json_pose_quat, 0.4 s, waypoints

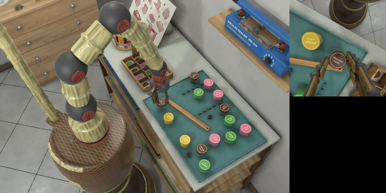R 412 -118 908, 1 0 -100, -11 99 0, 52. Base. Camera -272 -652 2199, 42 40 -82, 60 -80 -8
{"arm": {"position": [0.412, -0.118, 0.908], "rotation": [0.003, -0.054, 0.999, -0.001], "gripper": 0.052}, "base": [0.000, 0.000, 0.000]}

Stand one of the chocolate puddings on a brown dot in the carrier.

{"arm": {"position": [0.425, -0.058, 0.961], "rotation": [0.002, -0.121, 0.993, -0.001], "gripper": 0.049}}
